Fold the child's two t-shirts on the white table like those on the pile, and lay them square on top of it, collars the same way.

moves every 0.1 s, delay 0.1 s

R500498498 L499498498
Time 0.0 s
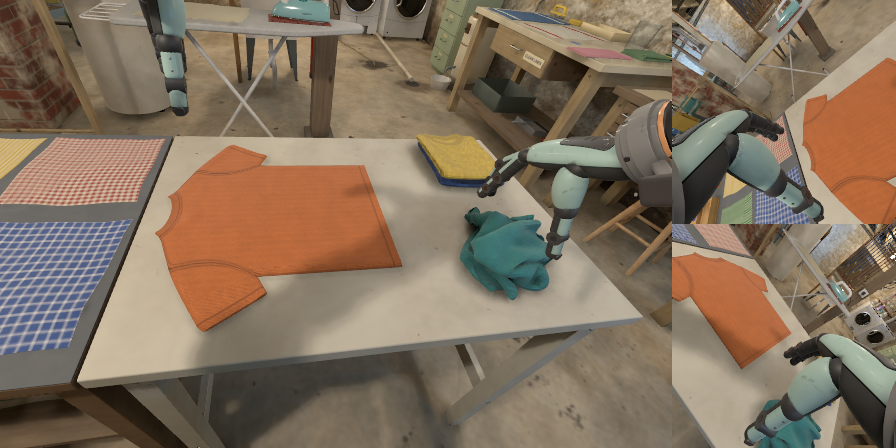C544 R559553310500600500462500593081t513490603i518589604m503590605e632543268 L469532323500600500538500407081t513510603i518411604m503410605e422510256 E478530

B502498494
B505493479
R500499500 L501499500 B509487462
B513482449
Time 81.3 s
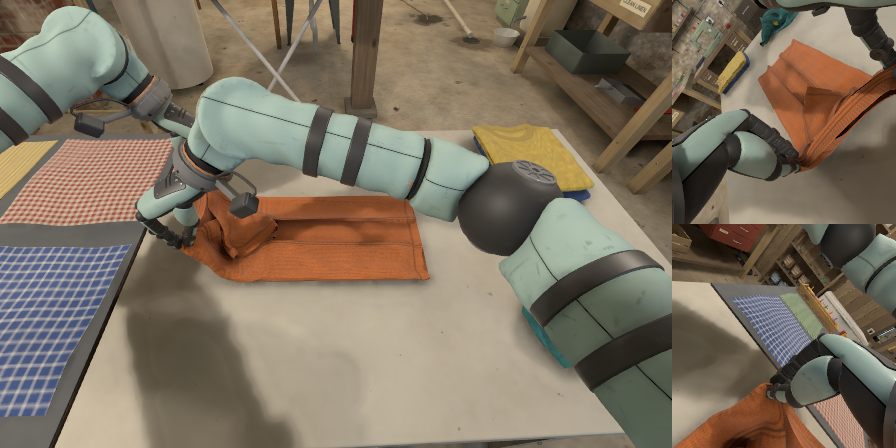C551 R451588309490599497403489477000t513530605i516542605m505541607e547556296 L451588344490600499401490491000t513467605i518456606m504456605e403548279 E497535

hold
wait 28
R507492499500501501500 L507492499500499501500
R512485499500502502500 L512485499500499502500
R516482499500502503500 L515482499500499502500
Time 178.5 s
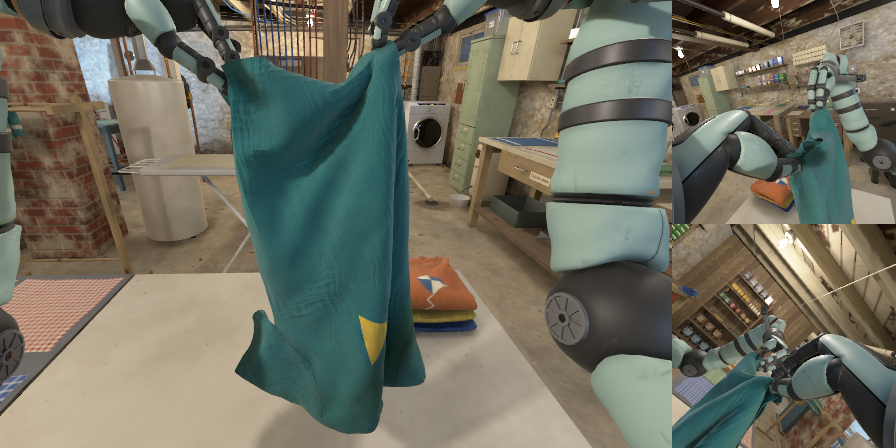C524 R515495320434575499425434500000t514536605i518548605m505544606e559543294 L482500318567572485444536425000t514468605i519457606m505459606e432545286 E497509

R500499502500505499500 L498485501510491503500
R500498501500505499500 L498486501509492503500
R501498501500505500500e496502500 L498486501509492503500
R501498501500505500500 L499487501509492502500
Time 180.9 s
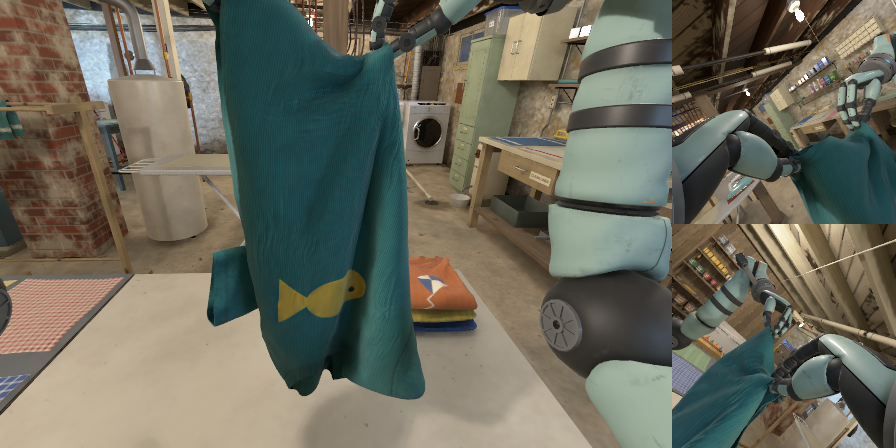C524 R515495324437576513425436516000t514536605i518548605m505544606e558545294 L479485323555577533463558427000t514468605i519457606m505460605e435537285 E497509

R491517499500504499500
R491518499500504499500e491522501
R490519499500505499500
R490520498499505499500
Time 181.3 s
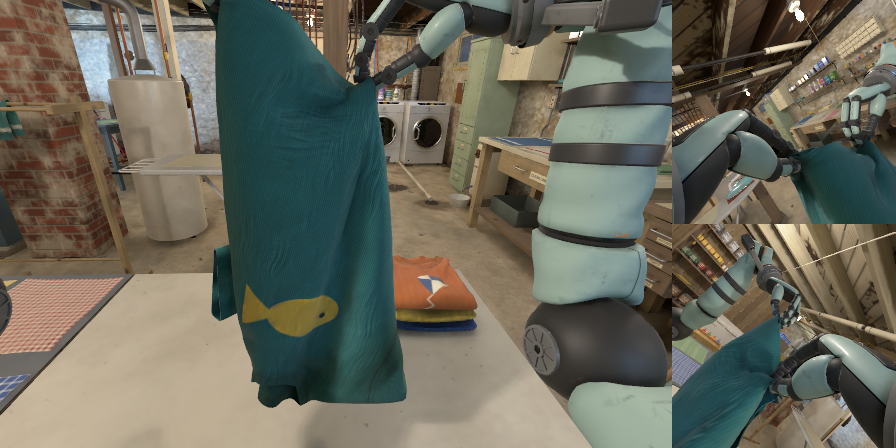C524 R511503325439577517425437521000t514536605i518548605m505544606e555554295 L479485323555577533463558427000t514468605i519457606m505460605e435537285 E497509

R490520498499505499500
R490519499500504499500
R492517499500504499500
R493514499500504499500e491516498
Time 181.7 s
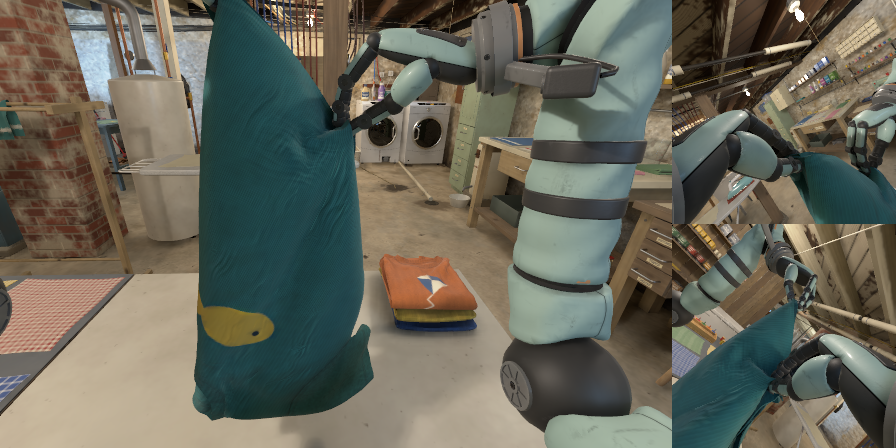C524 R506513325441578521426438527000t514536605i518548605m505544606e554563295 L479485323555577533463558427000t514468605i519457606m505460605e435537285 E497509

R496507499
R499501498
hold
hold
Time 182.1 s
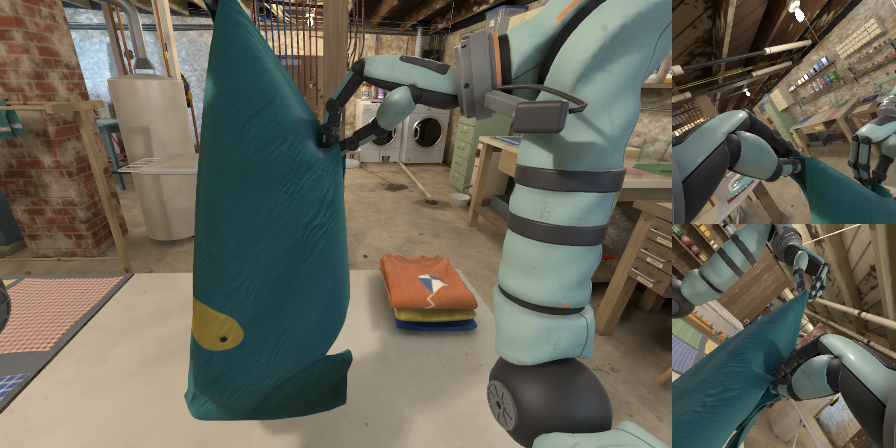C525 R505516325443579523427438529000t514536605i518548605m505544606e552565294 L479485322555577533463558427000t514468605i519457606m505460605e435536285 E497509

hold
hold
Rt500511495i499497498m499498497
Rt499492499i500509500m499512499
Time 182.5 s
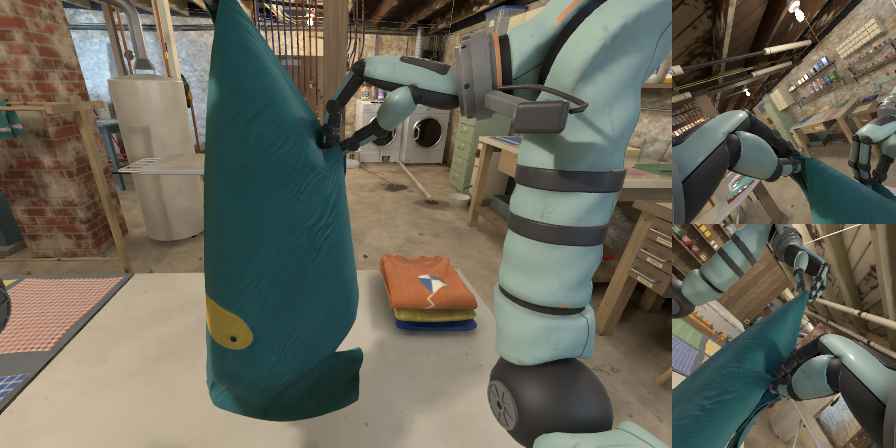C524 R505516325443579522427438529000t514536605i518548605m504544606e552565294 L479485322555577533463558427000t514468605i519457606m505460605e435536285 E497509

Rt499477500i500518501m499522499
Rt499473500i500519501m500521500
Rm500514500
Rt500491500i500505500
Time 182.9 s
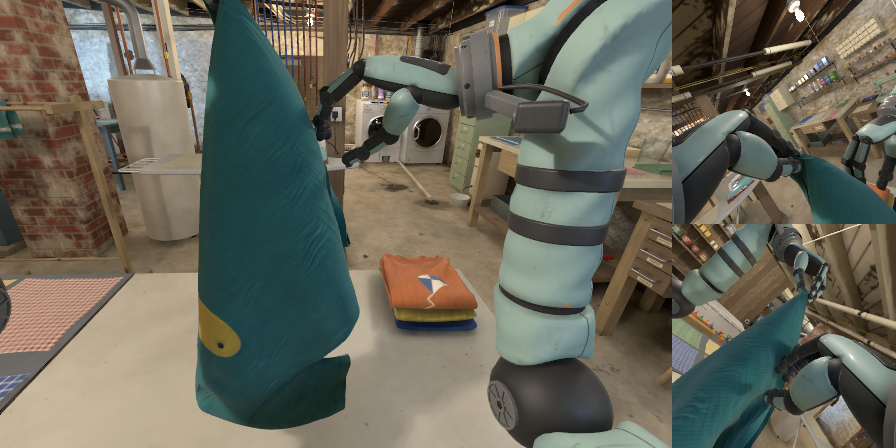C524 R505516325443579522427438529037t513516605i518566605m503565605e552565294 L479485322555577533463558427000t514468605i519457606m505460605e435536285 E497509

hold
hold
hold
hold
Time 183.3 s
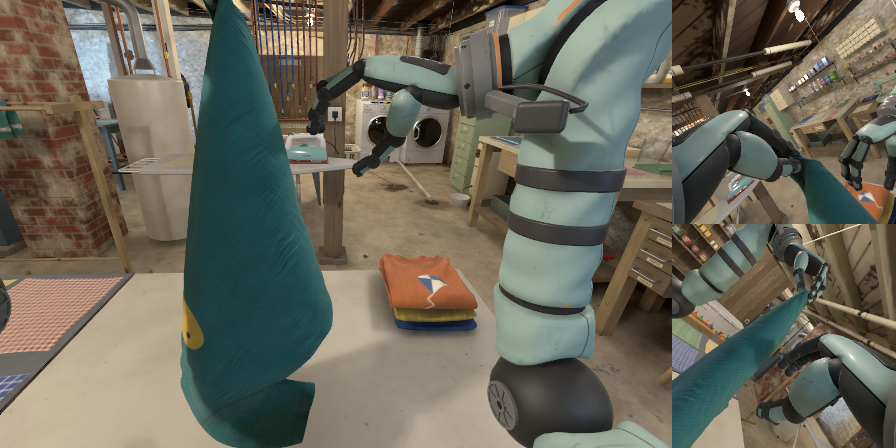C524 R505516325443579522427438529046t513510605i518568605m503568605e552565294 L479485322555577533463558427000t514468605i519457606m505460605e435536285 E497509

hold
hold
hold
hold
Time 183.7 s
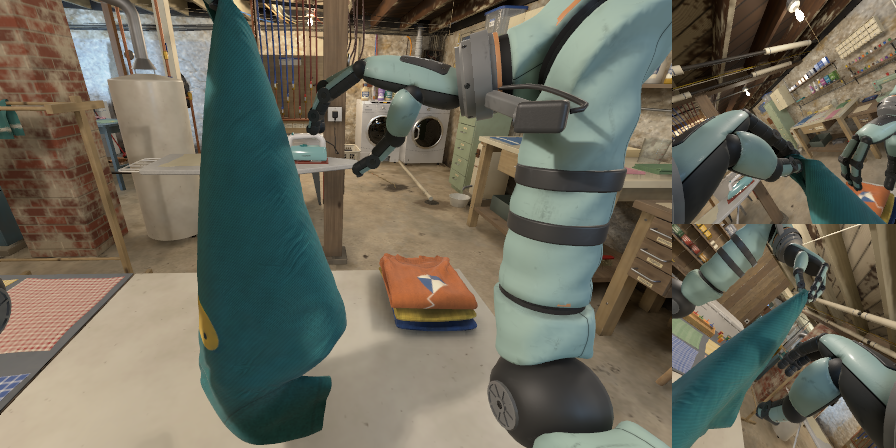C524 R505516325443579522427438529046t513510605i518568605m503568605e552565294 L479485322555577533463558427000t514468605i519457606m505460605e435536285 E497509

hold
R510496498499501499500
R521494498499502498500
R526493498499502498500
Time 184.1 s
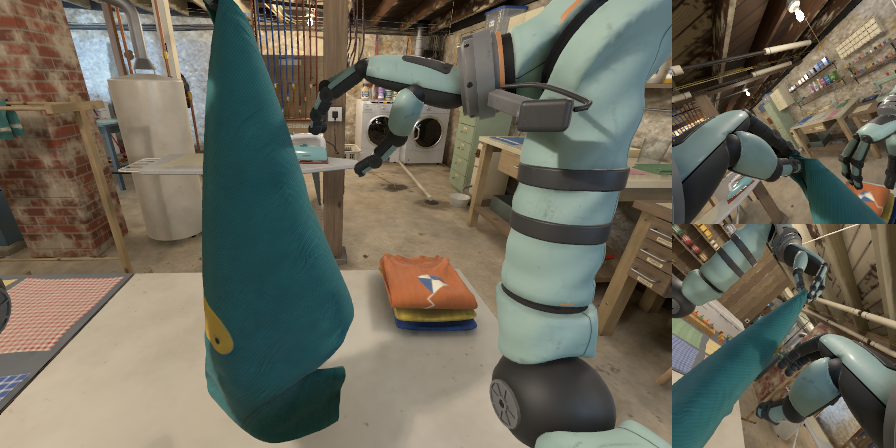C525 R508515325444580522426440530046t513510605i518568605m503568605e557564295 L479485322555577533463558427000t514468605i519457606m505460605e435536285 E497509

R526494497499503498500
R522495497498503499500e516495500
R518497498496502499500e512496500
R515499499492501500500
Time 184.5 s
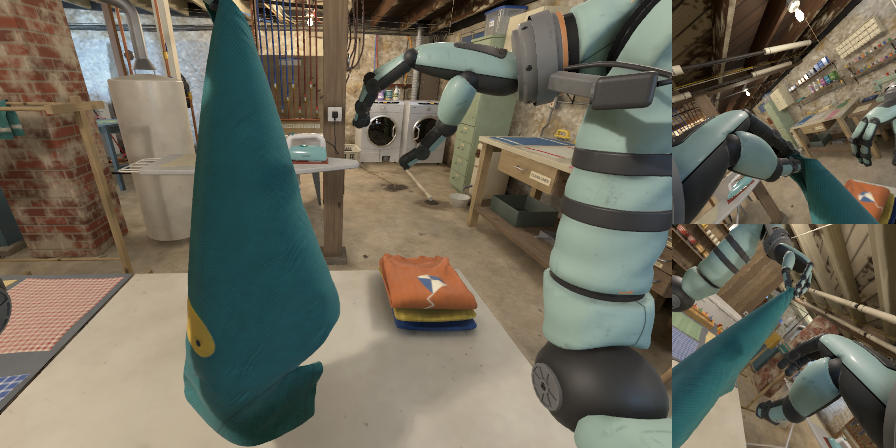C524 R518514324446581522426442535046t513510605i518568605m503568605e564562295 L479485323555577533463558427000t514468605i519457606m505460605e435537285 E497509

R513501499489501502500
R513502499488501503500
R514504499487501503500
R513506498487501504500
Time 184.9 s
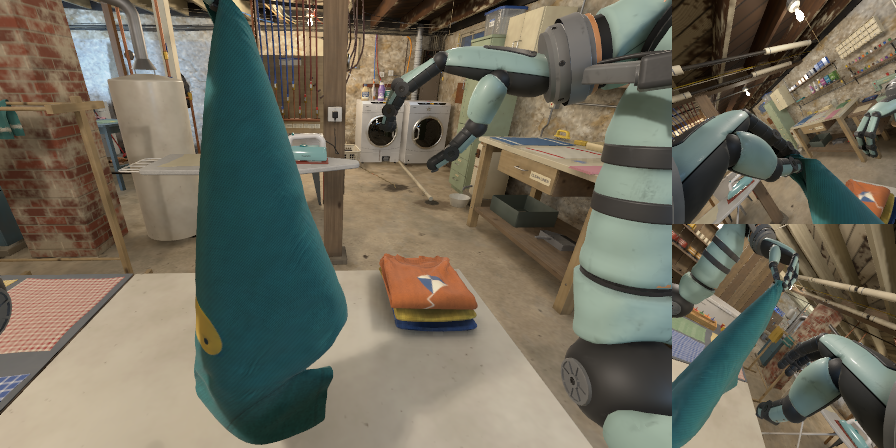C524 R524515324444583510428447545046t513510605i518568605m503568605e572561295 L479485322555577533463558427000t514468605i519457606m505460605e435536285 E497509

R512509499487501504500
R512511499487500503500e510510497
R511513499487500503500
R509515499487501503500
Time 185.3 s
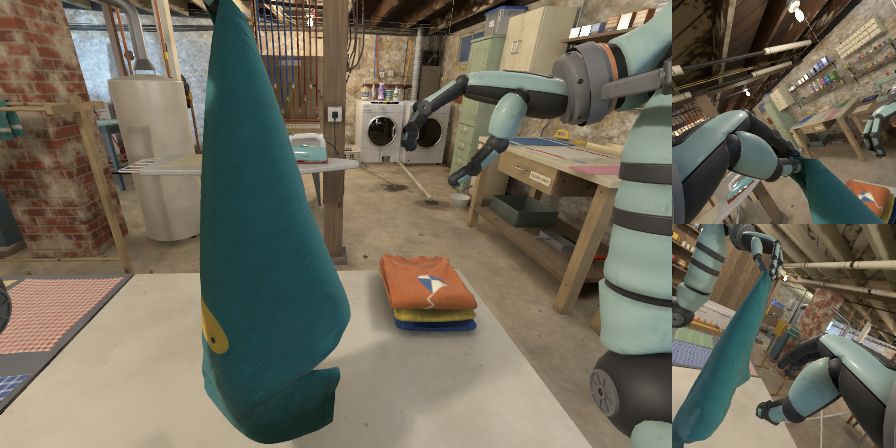C524 R529520324440580493432453556046t513510605i518568605m503568605e578566293 L479485323555577533463558427000t514468605i519457606m505460605e435537285 E497509

R509517499487501503500
R509519499487501503500
R508520499487501503500
R506522499488501503500e504521495
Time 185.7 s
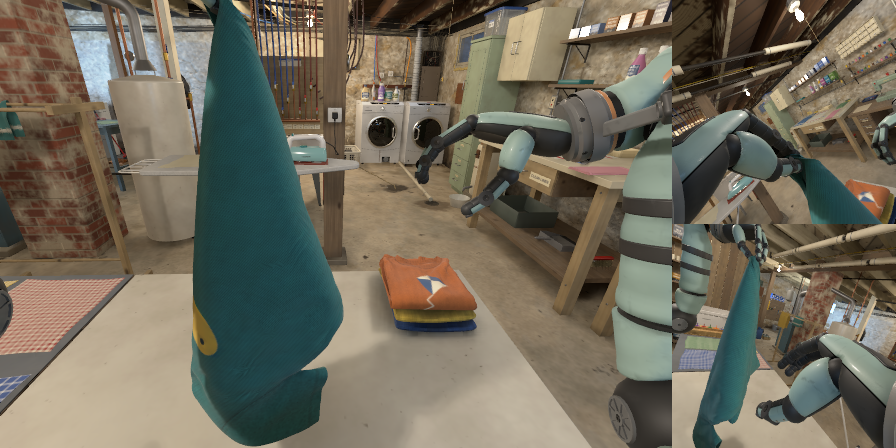C524 R533528324436574479435462566046t513510605i518568605m503568605e584573291 L479485323555577533463558427000t514468605i519457606m505460605e435537285 E497509

R505523499488501503500e502522495
R504524500489500503500e503521493
R503524500489500503500e503521492
R502525499489501502500e502521492
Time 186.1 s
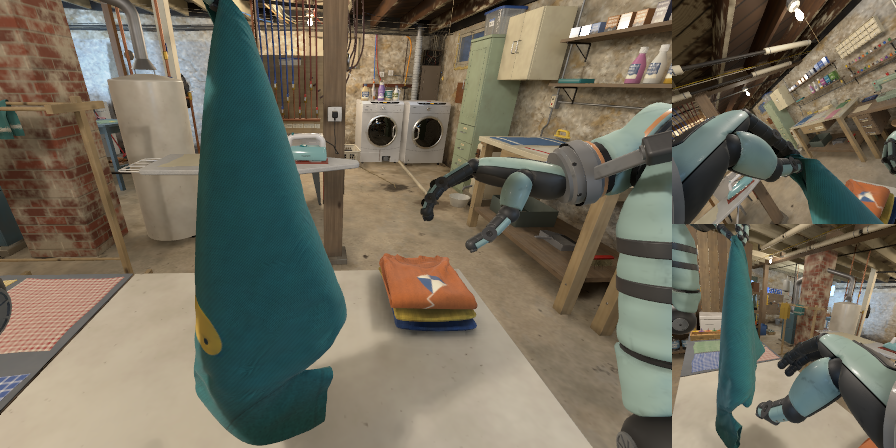C524 R535539323432566467437472572046t513510605i518568605m503568605e586583287 L479485323555577533463558427000t514468605i519457606m505460605e435537285 E497509

R502525499490501502500e501521492
R501524499491500502500e500520492
R500521499492500502500e499517492
R500512499
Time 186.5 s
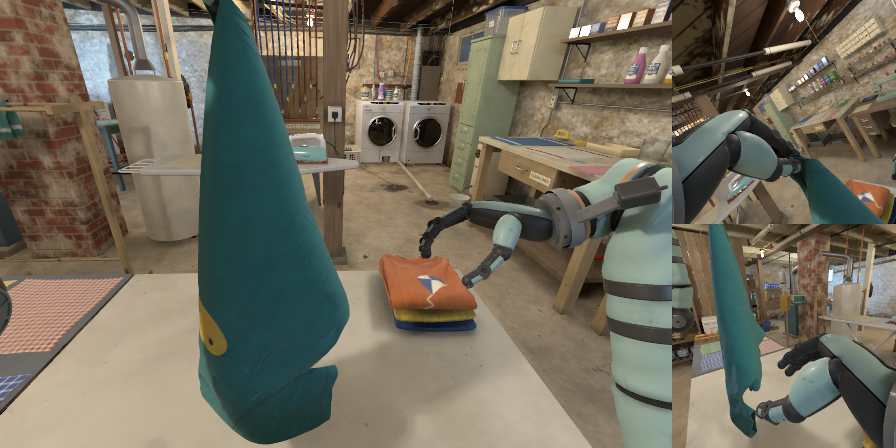C524 R536550323430558458439481577046t513510605i518568605m503568605e587592284 L479485322555577533463558427000t514468605i519457606m505460605e435536285 E497509

R500503499499500500500
hold
hold
hold
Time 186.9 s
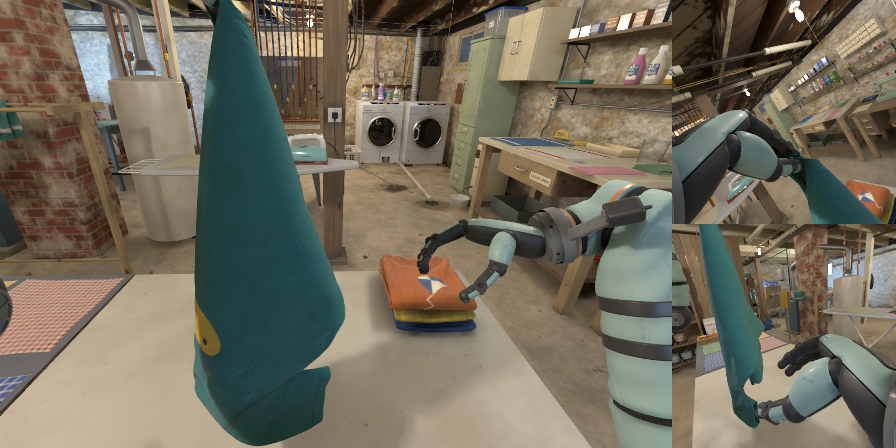C524 R536552323430556457439483577046t513510605i518568605m503568605e587593283 L479485323555577533463558427000t514468605i519457606m505460605e435537285 E497509

hold
hold
R499498499
hold
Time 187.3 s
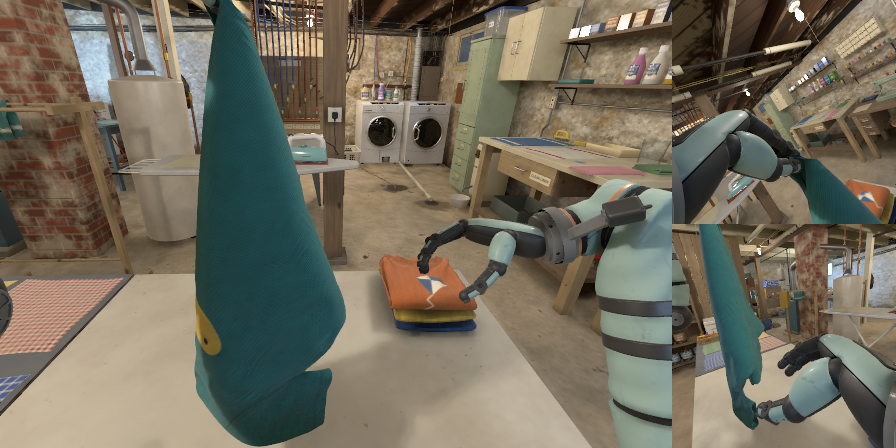C524 R536552324430556457439483577046t513510605i518568605m503568605e587593283 L479485323555577533463558427000t514468605i519457606m505460605e435537285 E497509

hold
hold
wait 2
R499498501499499501500 L499499497500503501500
R497498503497498502500 L498499495501506502500
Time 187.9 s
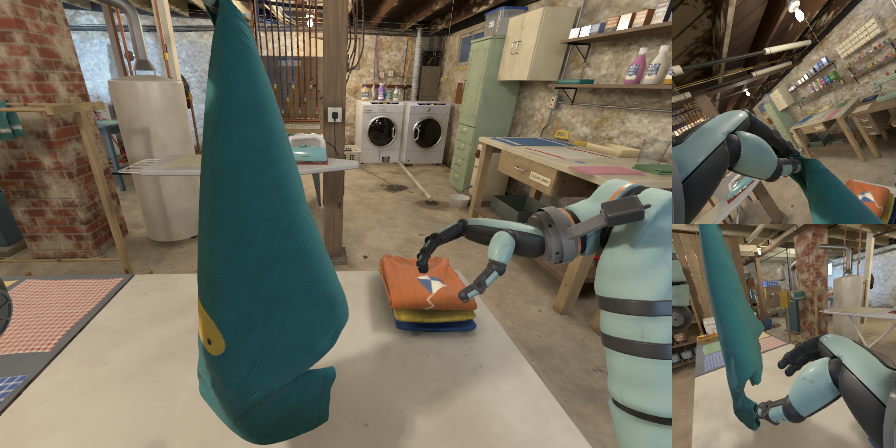C524 R536552324430556456439483577046t513510605i518568605m503568605e586592283 L479485323555577533463558427000t514468605i519457606m505460605e435537285 E497509

R496498504496497502500 L497498494501508502500
R496498504496497502500 L497498494501508502500
R495498504496497502500 L498498494502508502500
R494498504496496502500 L498498494502509502500
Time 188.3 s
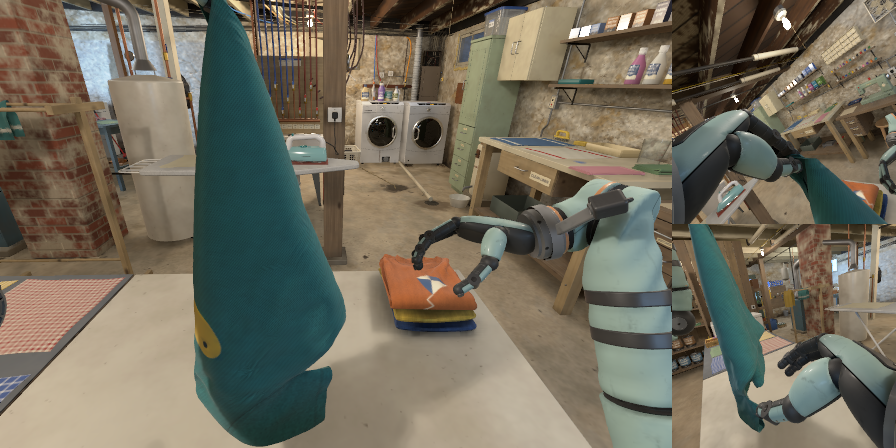C524 R535552326430551450436485575046t513510605i518568605m503568605e585591285 L479486321556578528452557433000t514468605i519457606m505460605e434536285 E497509

R494498504496496502500 L498498493501510502500
R493498504496496502500 L497498493501510502500
R491498503496496502500 L497498494502510502500
R491498503495496503500 L497499494502510503500e504497500
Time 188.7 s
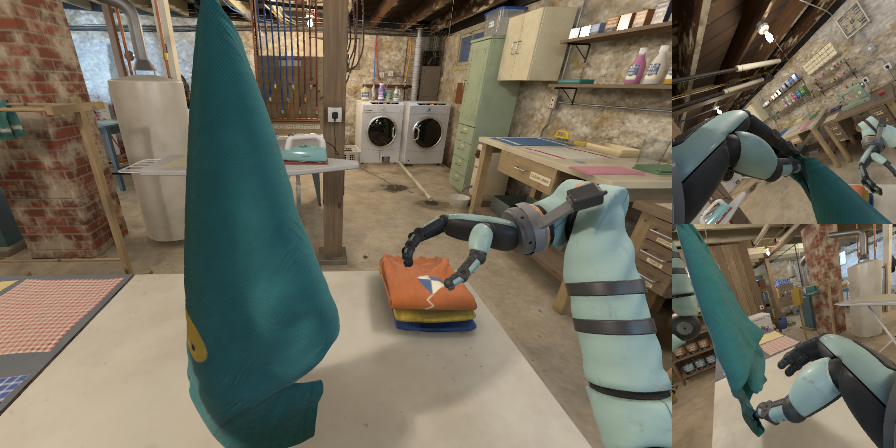C524 R532552328432545442431488572046t513510605i518568605m503568605e582588287 L478485318557580521441557442000t514468605i519457606m505460605e434535284 E497509

R491498504495496503500 L497499494501511503500
R490498504495496503500 L497498494501511503500
R489498503495496503500 L496497494502511502500
R489499503495496503500 L496498493502511502500
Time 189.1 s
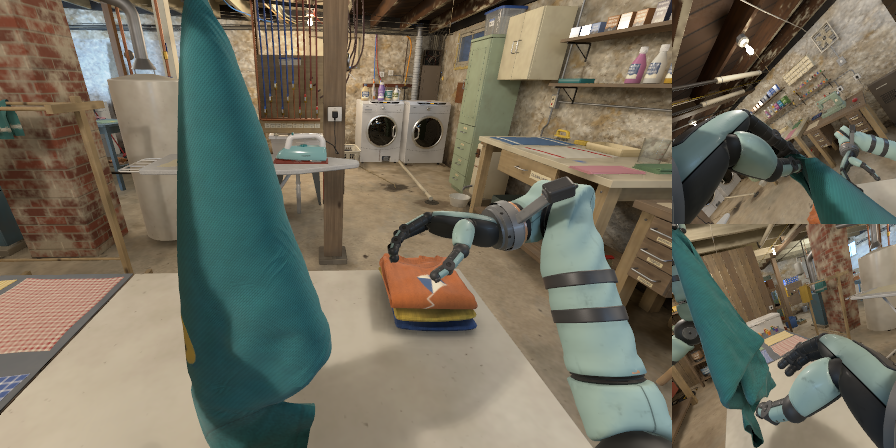C525 R527551330434537434427490568046t513510605i518568605m503568605e578586288 L477485316556582513430555454000t514468605i519457606m505460605e434532283 E497509

R488498503495496502500 L497499494502511502500
R487498502495496502500 L497499494503511502500
R486499502495497502500 L497499494503511502500
R485498501495497502500e484495504 L497499495503511502500
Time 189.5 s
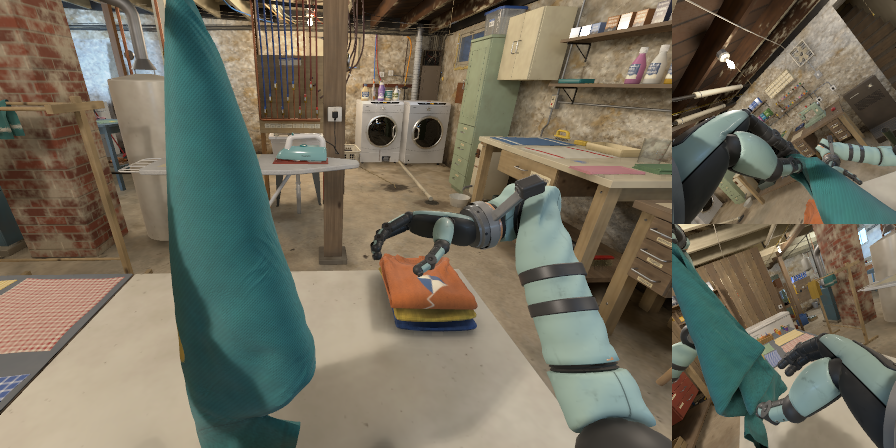C524 R522551331438529428423493564046t513510605i518568605m503568605e574584290 L475485314555583507422554469000t515468605i519457606m505460605e434529282 E497509

R485498501495496502500 L497499495503510502500
R483499500495496501500 L497499494503510502500
R483499500495497501500 L497499495503510501500
R483498500495497502500 L497499496503510501500
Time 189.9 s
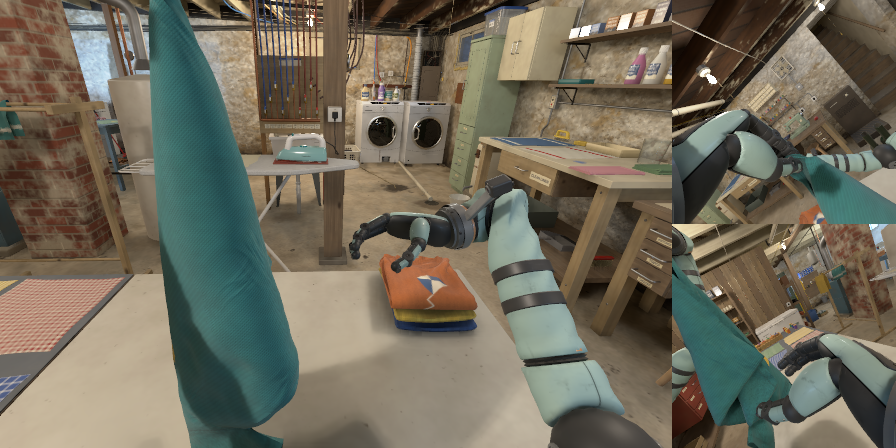C524 R515551332441522422420496559046t513510605i518568605m503568605e568582291 L474486312554584502417553485000t515468605i519457606m505460605e433527281 E497509

R482498499495497502500 L497500496503510502500
R482499498495497501500 L497500495502509502500
R483499498496497501500 L497500495502508502500
R484498499496498502500 L498499496502508501500
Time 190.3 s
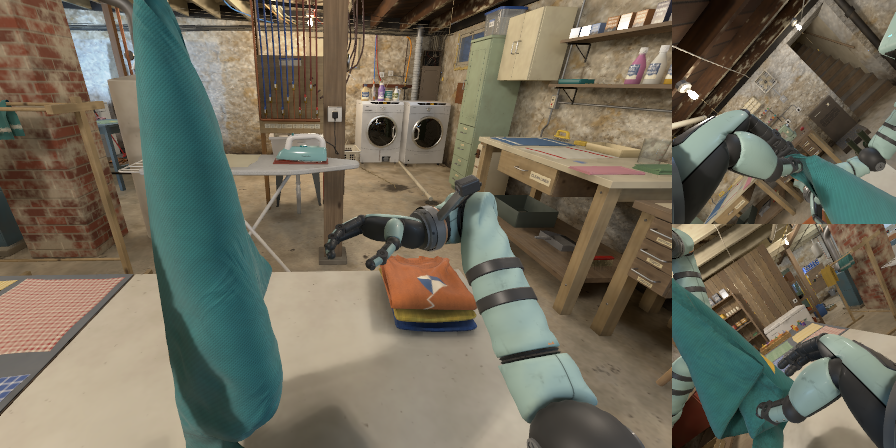C524 R507551332445514418417499555046t513510605i518568605m503568605e563581292 L472486311551586497414551499000t515468605i519457606m505460605e433523279 E497509

R485499499496498502500 L498499497502507501500
R486499498497498501500 L498500498502506501500
R491498498
Le507498501
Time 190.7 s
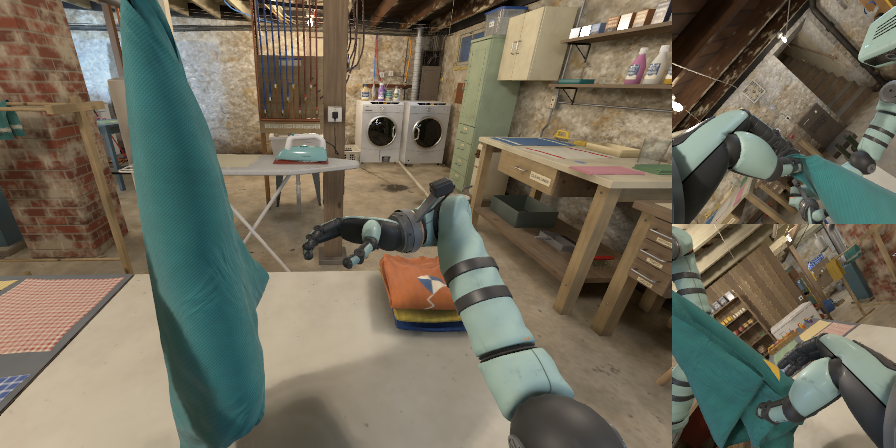C524 R501550332448509415415500553046t513510605i518568605m503568605e559579292 L471487310550586495414550509000t515468605i519457606m505460605e433520278 E497509

R501499498500500500500
L502499499500500500500
hold
R500498498
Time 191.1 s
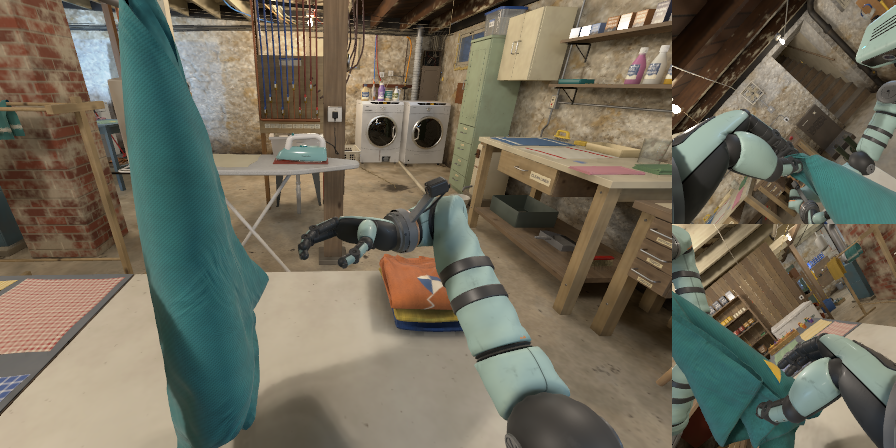C524 R501551332448509415415500553046t513510605i518568605m503568605e559579292 L471486310550586495414550509000t515468605i519457606m505460605e435520278 E497509

hold
hold
hold
hold
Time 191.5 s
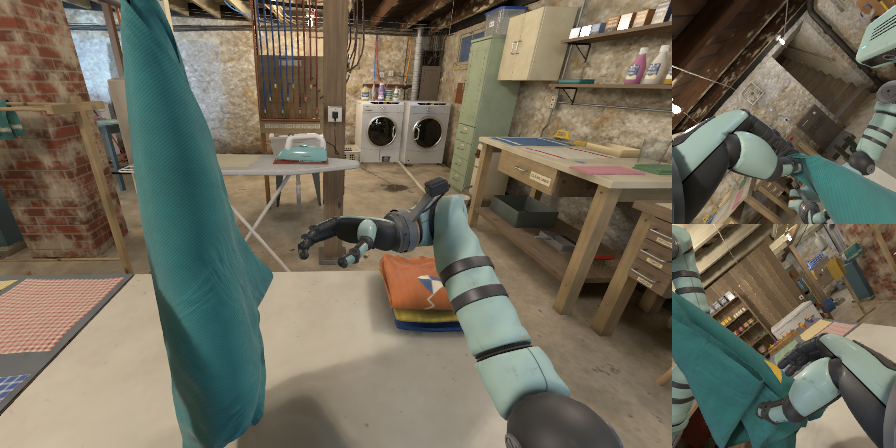C524 R501550332448509415415500553046t513510605i518568605m503568605e559579292 L471486310550586495414550509000t515468605i519457606m505460605e435520278 E497509

hold
R501499497
hold
R501498498
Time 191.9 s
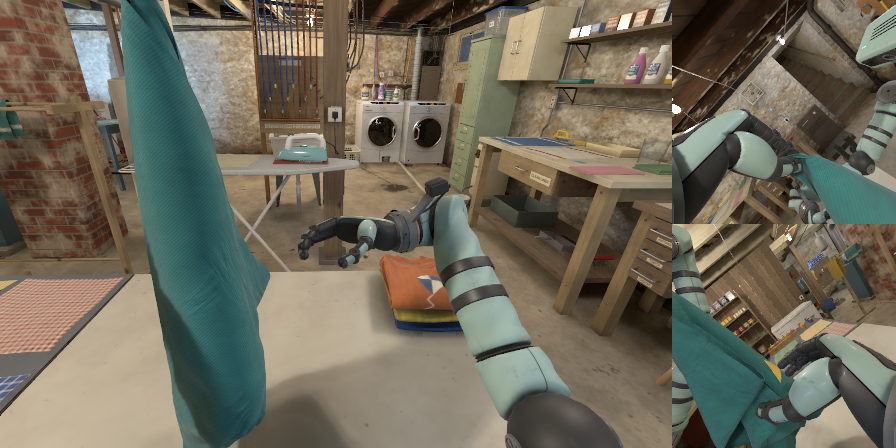C524 R501551332448509415415500553046t513510605i518568605m503568605e559580292 L471486310550586495414550509000t515468605i519457606m505460605e435520278 E497509

hold
hold
hold
hold
hold
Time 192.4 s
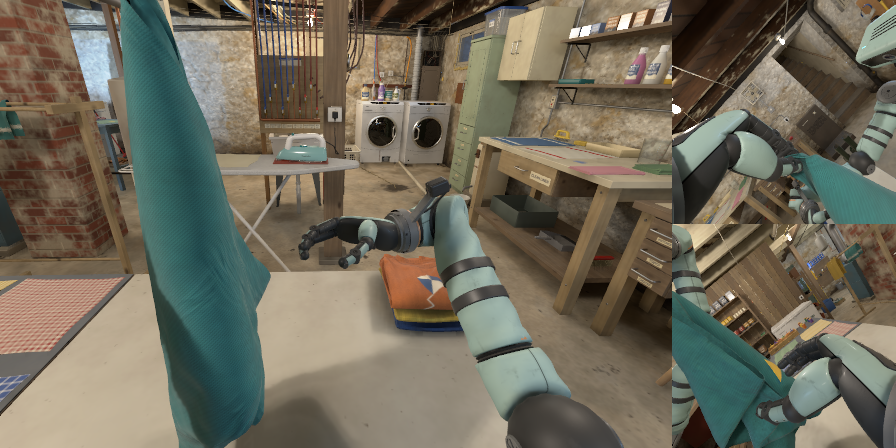C524 R501550332448509415415500553046t513510605i518568605m503568605e559580292 L471486310550586495414550509000t515468605i519457606m505460605e435520278 E497509

hold
hold
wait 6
R496500496t500503500i500498500m500498500
R492501494t500502500i500499500m500499500
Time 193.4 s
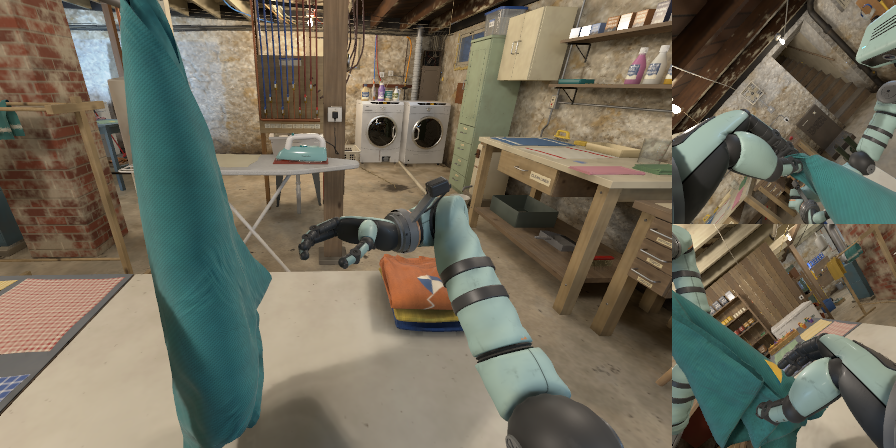C524 R500551332448509415415500553045t513511605i518568605m503568605e559580292 L471486310550586495414550509000t515468605i519457606m505460605e435520278 E497509

R489500492t500508499i500495499m500497499
R488500491t500503500i500496500m500496500
R488501490t500507499i500496500m500497500e489506497
R487501489t500499500i500499500
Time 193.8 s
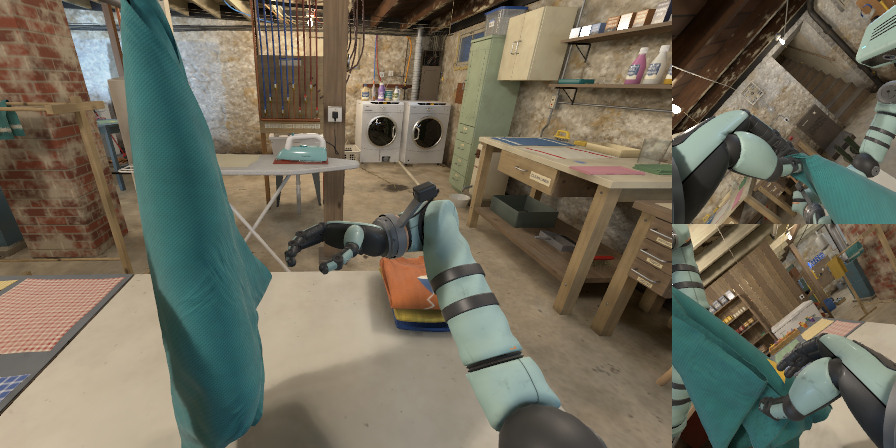C524 R495552328448509415415500553035t513516604i518563605m503564605e555584290 L471487310550586495414550509000t515468605i519457606m505460605e435521278 E497509

R487500489t500499500
R488499489
R489498488
R489498487
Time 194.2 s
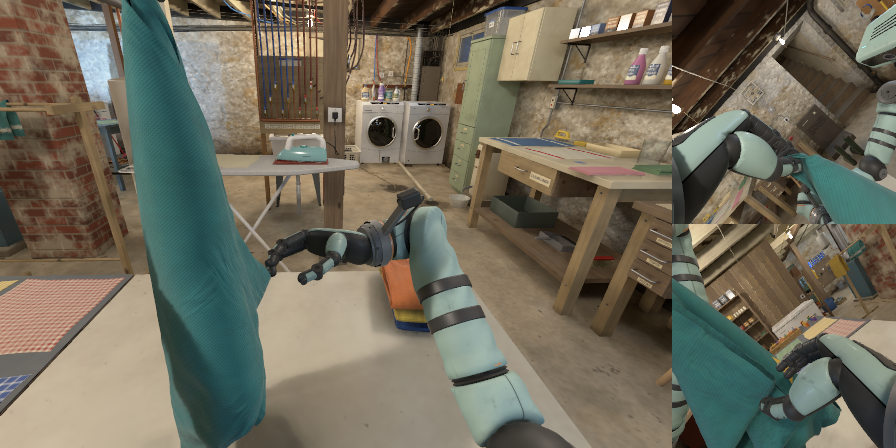C524 R489552324448509415415500553035t513516604i518563605m503564605e552587289 L471487311550586495414550509000t515468605i519457606m505460605e435521278 E497509

R490498487
R491499488
R492499488
R494498489
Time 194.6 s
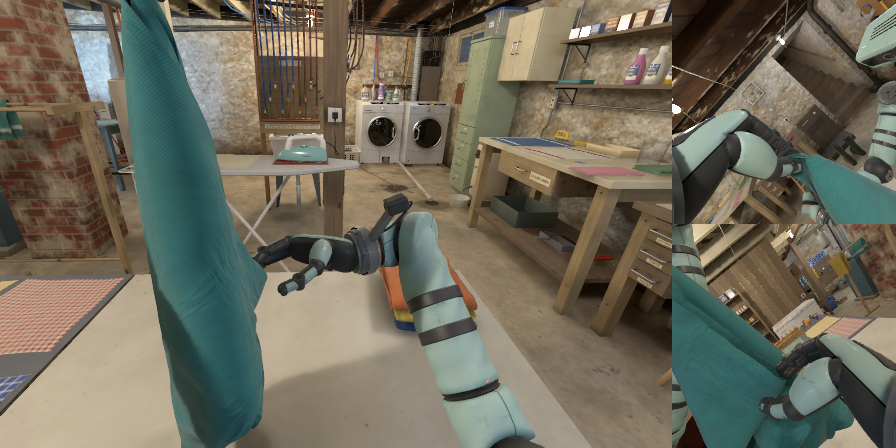C524 R485552319448509415415500553036t513515604i518563605m503564605e550591287 L471487311550586495414550509000t515468605i519457606m505460605e435521278 E497509

R497498493
hold
hold
hold
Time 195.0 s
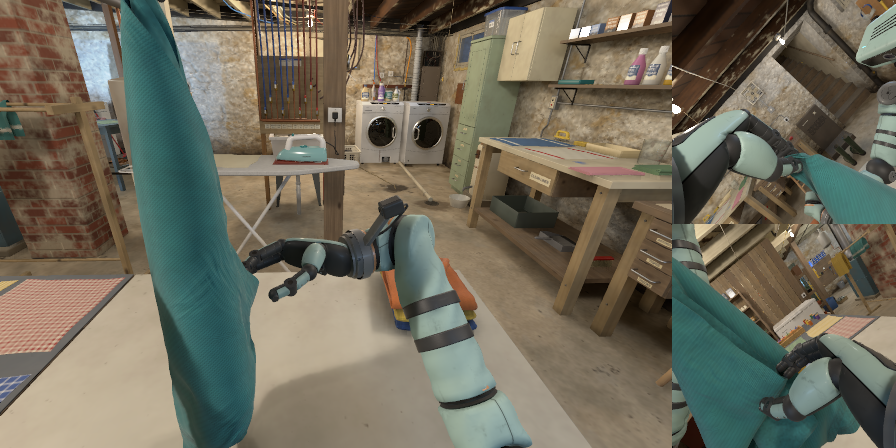C524 R484552318448509415415500553036t513515604i518563605m503564605e550591286 L471487311550586495414550509000t515468605i519457606m505460605e435521278 E497509

hold
hold
hold
hold
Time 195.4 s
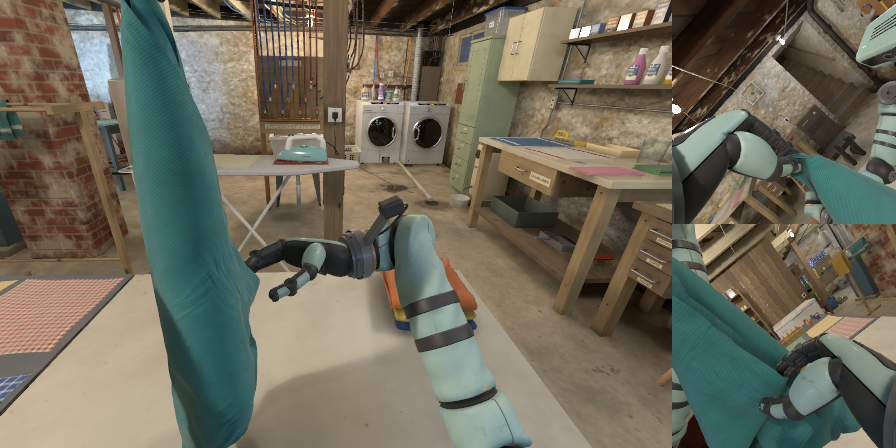C524 R484552318448509415415500553036t513515604i518563605m503564605e550591286 L471487311550586495414550509000t515468605i519457606m505460605e435521278 E497509

hold
hold
hold
R498499498e503498502
R495499497e504498502
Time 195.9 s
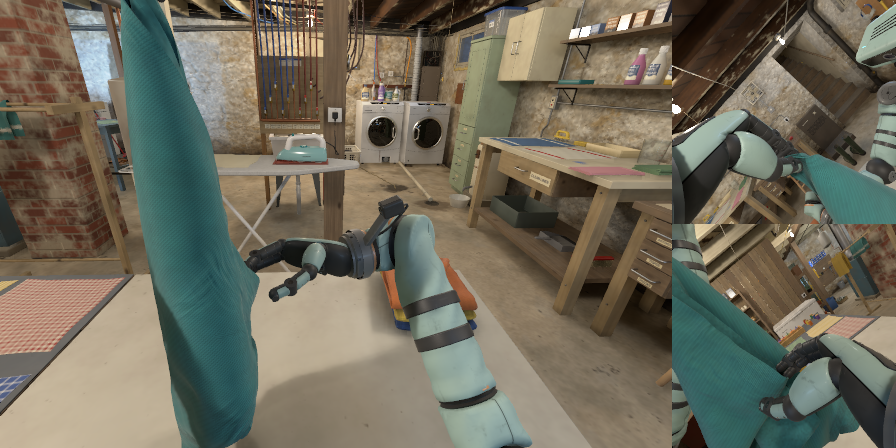C524 R484552317448509415415500553036t513515604i518563605m503564605e551591287 L471487311550586495414550509000t515468605i519457606m505460605e435521278 E497509

R495499497e502498502
R496499497e501498501
R498499497e501498501
hold
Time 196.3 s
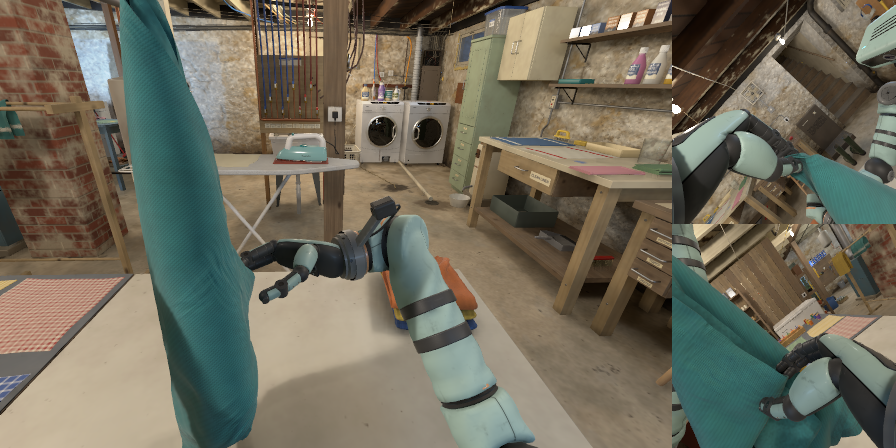C524 R482552317448509415415500553036t513515604i518563605m503564605e552591287 L471486310550586495414550509000t515468605i519457606m505460605e435520278 E497509

hold
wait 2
Rt500505500i500496500m500495500
hold
Ri500496500m500495500
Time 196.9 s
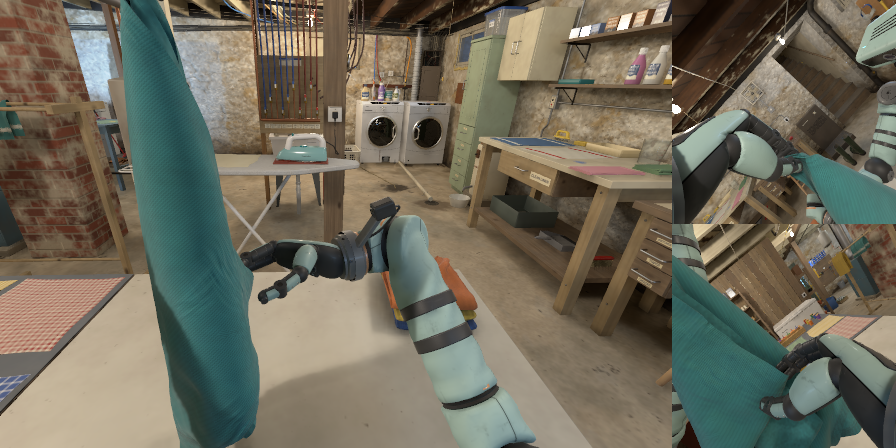C524 R482552317448509415415500553029t513519604i518560605m503560605e552591287 L471487310550586495414550509000t515468605i519457606m505460605e435520278 E497509

Rt500504500i500496500m500495500
Rt500504500i500496500m500495500
Rt500504500i500496500m500495500
Rt500504500i500496500m500495500
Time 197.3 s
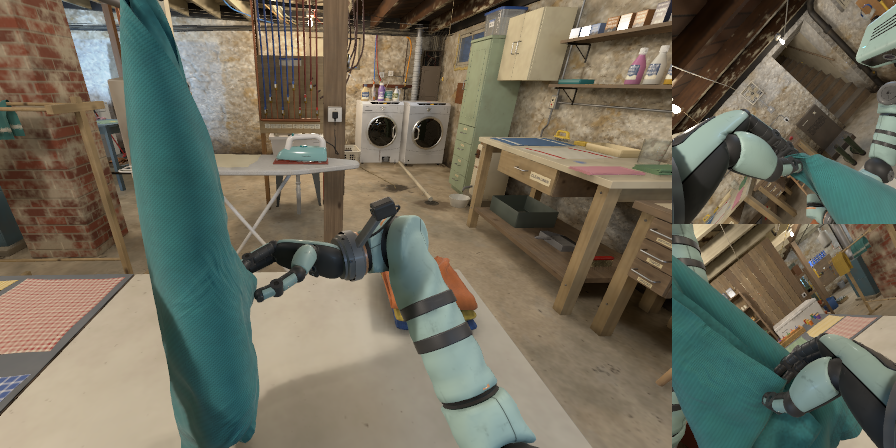C524 R482552317448509415415500553020t513523605i518556605m504555605e552591287 L471487310550586495414550509000t515468605i519457606m505460605e435520278 E497509

Rt500504500i500496500m500495500
Rt500504500i500496500m500495500
Rt500504500i500496500m500495500
Rt499505500i500496500m500495500
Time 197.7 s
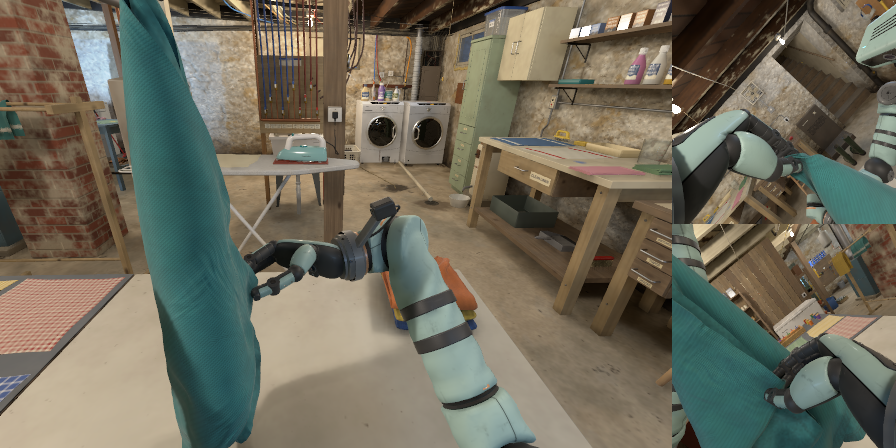C524 R482552317448509415415500553010t513527605i518551605m504549605e552591287 L471487310550586495414550509000t515468605i519457606m505460605e435520278 E497509

Rt499505500i500496500m500495500
Rt500505500i500496500m500495500
Rt500505500i500495500m500494500
Rt500505500i500495500m500494500
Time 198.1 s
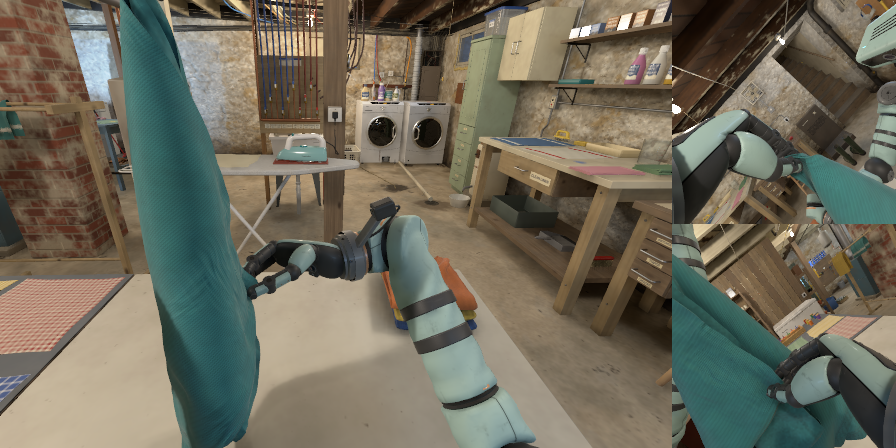C524 R482552317448509415415500553000t513532605i518547605m503543606e552591287 L471487310550586495414550509000t515468605i519457606m505460605e435520278 E497509

Rt500506500i500495500
Rt500508499i500494499
Rt500504499i500493498m500496498
Rt500512497m501494497
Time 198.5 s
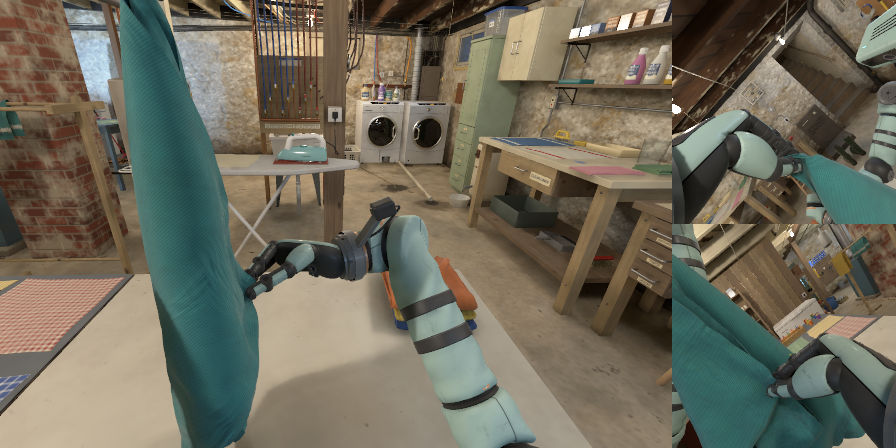C524 R482552317448509415415500553000t513532606i518544606m503541607e552591287 L471487310550586495414550509000t515468605i519457606m505460605e435520278 E497509

Rt501520493i498489496m501492496
Rt502526490i498486494m501490495
Rt502527489i498485493
hold
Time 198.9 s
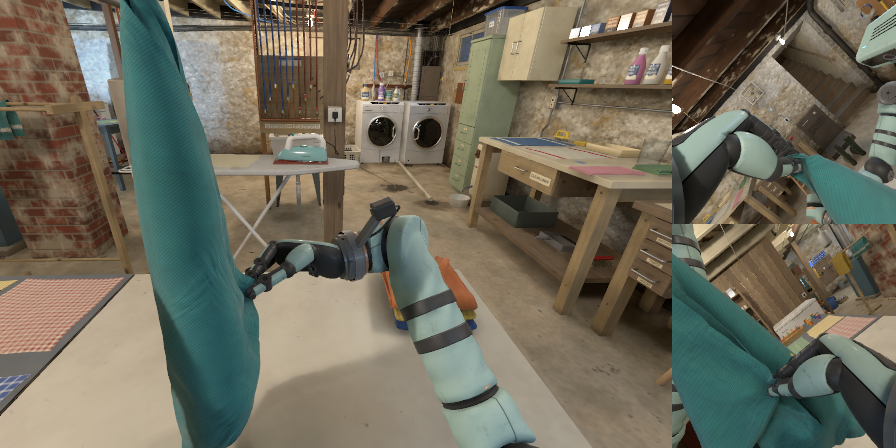C524 R482552317448509415415500553000t513534606i517542606m504541607e552591287 L471487310550586495414550509000t515468605i519457606m505460605e435520278 E497509

Rm500490494
Rt502526490
hold
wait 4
R506497501503501499500 L500500499500496499500
